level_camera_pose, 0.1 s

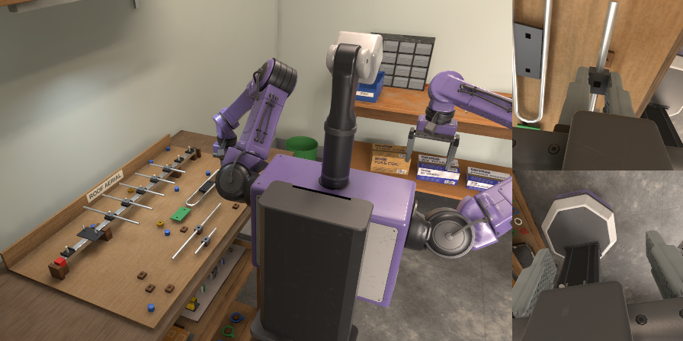R 474 559 969, 0 100 0, 92 0 -40, 94. L -105 766 1237, 0 100 0, 94 0 -34, 19. Base. Camera 859, 0 52 85, 100 1 0
R619640492500600500592500460094 L474691559500600500594500466019 B500500500

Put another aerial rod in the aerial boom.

L467684564500600500599500485000
